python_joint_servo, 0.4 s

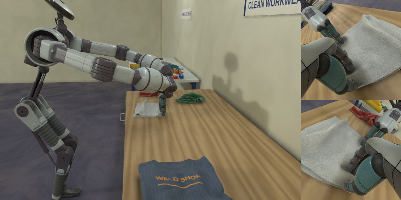R joints 101 40 -97 71 125 -57 -76, 789 -175 825, -1 3 -100, -1 100 3, 28, tips 21 32 154, 29 81 155, 6 81 154. L joints 102 24 -97 61 126 -60 -78, 813 20 826, -1 -3 -100, 19 98 -3, 26, tips 21 -34 154, 30 -79 155, 6 -80 155. Torso joints 467. Base. Camera 587 -1849 1417, 7 96 -29, 100 -7 0
right.servo_j([1.768, 0.702, -1.690, 1.248, 2.180, -0.994, -1.318])
right.gripper.move(0.028)
right.move_thumb(0.021, 0.032, 0.154)
right.move_index(0.029, 0.081, 0.155)
right.move_middle(0.006, 0.081, 0.154)
left.servo_j([1.781, 0.413, -1.701, 1.061, 2.195, -1.052, -1.369])
left.gripper.move(0.026)
left.move_thumb(0.021, -0.034, 0.154)
left.move_index(0.030, -0.079, 0.155)
left.move_middle(0.006, -0.080, 0.155)
torso.move(0.467)
base.move(0.000, 0.000, 0.000)

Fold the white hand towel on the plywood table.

right.servo_j([1.763, 0.694, -1.686, 1.246, 2.178, -0.989, -1.314])
right.gripper.move(0.012)
right.move_thumb(0.021, 0.041, 0.154)
right.move_index(0.029, 0.073, 0.155)
right.move_middle(0.006, 0.073, 0.154)
left.servo_j([1.777, 0.403, -1.698, 1.058, 2.193, -1.050, -1.365])
left.gripper.move(0.000)
left.move_thumb(0.021, -0.042, 0.153)
left.move_index(0.030, -0.069, 0.155)
left.move_middle(0.006, -0.072, 0.155)
